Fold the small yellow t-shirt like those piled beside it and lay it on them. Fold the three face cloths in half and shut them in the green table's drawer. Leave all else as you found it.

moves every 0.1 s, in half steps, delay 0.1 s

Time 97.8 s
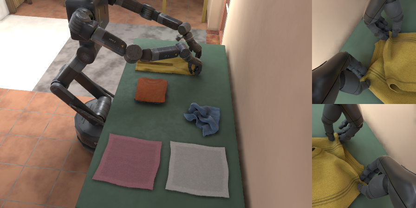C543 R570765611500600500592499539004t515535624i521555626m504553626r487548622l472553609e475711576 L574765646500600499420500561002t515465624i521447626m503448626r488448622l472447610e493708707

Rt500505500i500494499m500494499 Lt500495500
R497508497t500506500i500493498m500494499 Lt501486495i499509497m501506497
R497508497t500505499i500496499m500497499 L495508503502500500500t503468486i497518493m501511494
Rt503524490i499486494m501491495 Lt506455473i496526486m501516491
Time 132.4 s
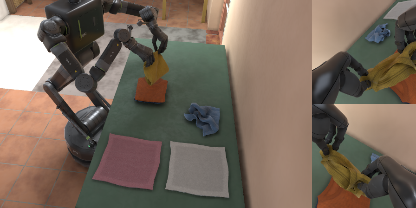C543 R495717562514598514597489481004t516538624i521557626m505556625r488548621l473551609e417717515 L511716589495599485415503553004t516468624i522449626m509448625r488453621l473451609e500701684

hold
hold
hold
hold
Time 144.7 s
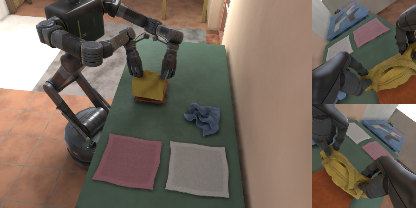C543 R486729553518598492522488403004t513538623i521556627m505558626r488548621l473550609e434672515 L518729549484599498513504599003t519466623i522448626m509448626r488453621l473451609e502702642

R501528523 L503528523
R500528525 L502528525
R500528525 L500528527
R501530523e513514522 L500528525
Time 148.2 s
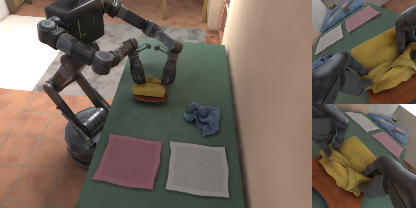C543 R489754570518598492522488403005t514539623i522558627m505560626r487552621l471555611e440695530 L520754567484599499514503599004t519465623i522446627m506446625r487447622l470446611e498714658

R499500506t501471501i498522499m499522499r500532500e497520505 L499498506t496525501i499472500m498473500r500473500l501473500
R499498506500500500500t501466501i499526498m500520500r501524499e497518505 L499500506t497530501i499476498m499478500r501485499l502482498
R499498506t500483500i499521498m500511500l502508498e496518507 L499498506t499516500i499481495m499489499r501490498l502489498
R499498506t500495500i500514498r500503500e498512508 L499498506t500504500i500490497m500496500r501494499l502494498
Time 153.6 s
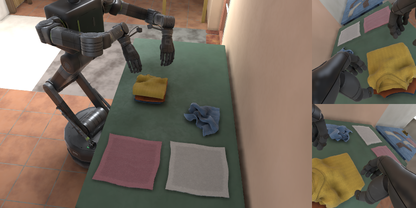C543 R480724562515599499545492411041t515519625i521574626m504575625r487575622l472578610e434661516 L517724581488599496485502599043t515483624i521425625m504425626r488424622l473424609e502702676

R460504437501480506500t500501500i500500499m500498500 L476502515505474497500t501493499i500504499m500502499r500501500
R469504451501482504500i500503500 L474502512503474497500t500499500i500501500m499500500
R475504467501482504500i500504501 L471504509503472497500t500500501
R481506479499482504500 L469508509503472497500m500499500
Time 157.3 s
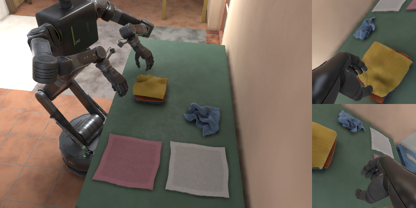C543 R460731518500600500588500452037t515521625i521573625m504573625r487574622l472576610e396661468 L489731571500600500412500548038t515480624i521427625m504426625r488426622l473424609e490712655

B517443520
B518440522
B519437523
B519434524
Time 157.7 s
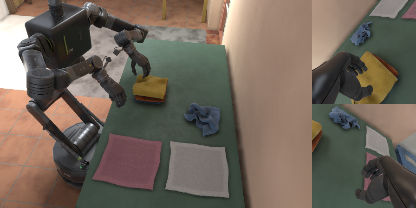C543 R459731495500600500591500458037t515521625i521573625m504573625r487574622l472576610e400661438 L484731550500600500409500541038t515480624i521427625m504426625r488426622l473424609e479712632

B520432525
B520431525
B521429526
B521429526
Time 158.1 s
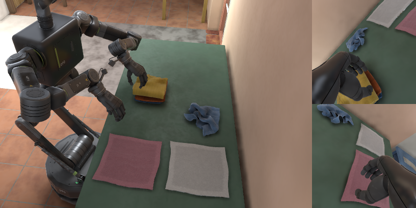C543 R459731474500600500593500464037t515521625i521573625m504573625r487574622l472576610e403661417 L481731531500600500406500535038t515480624i521427625m504426625r488426622l473424609e471712615

B521431526
B521431525
B520433524
B519434524
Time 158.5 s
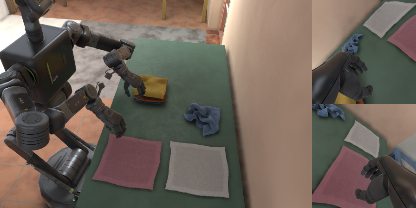C543 R462731449500600500596500471037t515521625i521573625m504573625r487574622l472576610e410661389 L479731507500600500404500528038t515480624i521427625m504426625r488426622l473424609e463712591

L500498502 B518437523
B517441521
B516445520
B515449519
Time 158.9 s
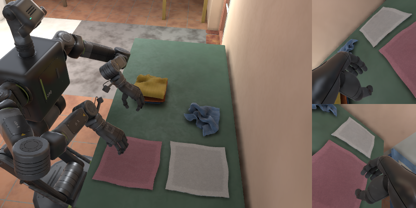C543 R466731425500600500598500478037t515521625i521573625m504573625r487574622l472576610e420661358 L479731485500600500402500521038t515480624i521427625m504426625r488426622l473424609e457712564

B514454517
B512459515
B510465513
B508471511
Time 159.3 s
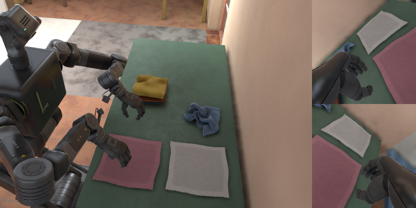C543 R470731412500600500598500483037t515521625i521573625m504573625r487574622l472576610e426661345 L480731472500600500401500517038t515480624i521427625m504426625r488426622l473424609e454712553

B507477508
B505483506
B503490504
hold
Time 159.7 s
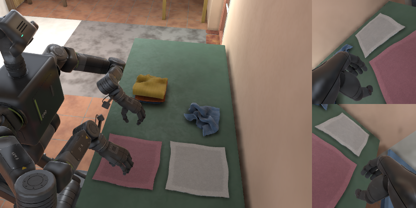C543 R472731405500600500599500485037t515521625i521573625m504573625r487574622l472576610e430661335 L481731465500600500401500515038t515480624i521427625m504426625r488426622l473424609e453712544

hold
R497502503r500499500l500499500 L499502504t500501500i500499500m500499500r500499500l500499500
R500522502t500498500i500501500m500501500r500501500l500501500 L500522502
R500546502 L500546500500502500500
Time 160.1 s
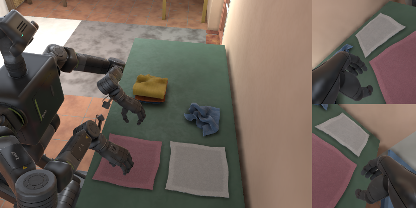C543 R472733406500600500599500485037t515521625i521573625m504573625r487574622l472576610e431662335 L481733466500600500401500515039t515480624i521426625m504426625r488425622l473423609e452712543

R499558504500502500500 L502560500
R499560504 L503560503500502500500
R499560504e515534514 L503560505
R499558506 L501558504
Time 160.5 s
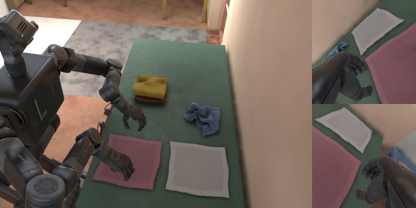C543 R472745406500600500599500484040t515519625i521574625m504574625r487575622l472577610e434670337 L482745466500600500401500516040t515481624i521426625m504426625r488425622l473423609e447716546

R499558506500502500500 L501560504500502500500
R499558506 L501558504
R500544502 L500546502
R498528500 L500528500
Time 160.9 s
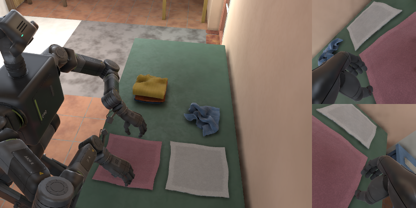C543 R472757407499600500599501483040t515519625i521574625m504574625r487575622l472577610e436677339 L482757467500600500401500517040t515481624i521426625m504426625r488425622l473423609e442720548

R498520500e504510507 L498520500
R498522500 L498520500
R500520500 L498522500e497502503
R498520500 L498520500
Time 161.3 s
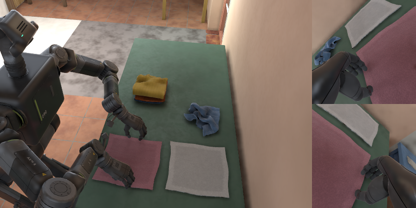C543 R472761407500600500599500483040t515519625i521574625m504574625r487575622l472577610e436679340 L482761467500600500401500517040t515481624i521426625m504426625r488425622l473423609e441721548

R498512500 L500510500
L498504500
hold
hold
R498500500
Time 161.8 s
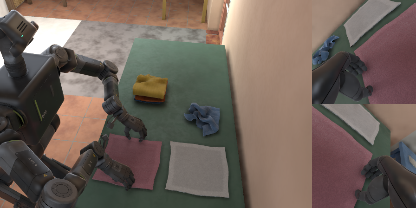C543 R472763407500600500599500483040t515519625i521574625m504574625r487575622l472577610e436681340 L482763467500600500401500517040t515481624i521426625m504426625r488425622l473423609e441721549

R498502500 L498502500
R498504500 L498504500
R500506500 L498506501
R500506500 L500506502
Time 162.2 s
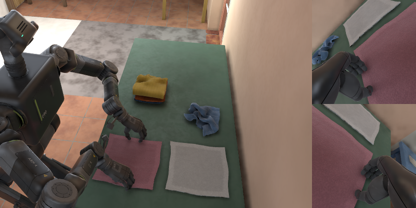C543 R472764407500600500599500483040t515519625i521574625m504574625r487575622l472577610e436681341 L482764467500600500401500517040t515481624i521426625m504426625r488425622l473423609e441721548

R498506500 L500506500
R498504501 L500504500
R498506500m500501500 L498506500
hold
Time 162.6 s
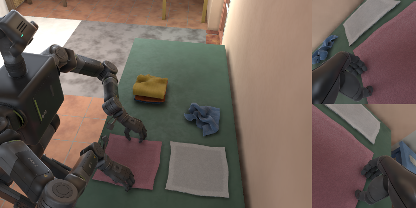C543 R472765407500600500599500483040t515519625i521574625m504574625r487575622l472577610e436682341 L482765467500600500401500517040t515481624i521426625m504426625r488425622l473423609e440722549

R498504500
Rt500500499 Lt500500501i500499500
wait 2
Li499499500m500499501
Lt501500500
R498504500500500500500t500502500i500498500m500498500r500497500l500498500 Lt501496500i500502501m500502501r500503500l500503500
Rt500504500i500496500m500496500r500494500l500496500 Lt501494500i500504500m500505500r500505500l500506500
